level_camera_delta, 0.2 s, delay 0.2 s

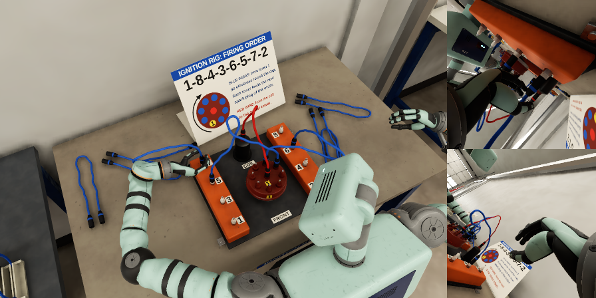R 505 816 642, -86 48 15, -48 -87 3, 22, tips 12 22 104, 20 57 105, 5 57 105. L -103 930 609, 56 6 83, -81 -17 56, 23, tips 13 -21 104, 20 -57 105, 6 -57 105. Base. Camera 1052, -2 83 56, 100 3 0

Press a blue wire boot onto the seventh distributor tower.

R499500500500500500501t500500500i500500500m500501500 L482498478498498513499t500500500i500500500m500500500 B500500500
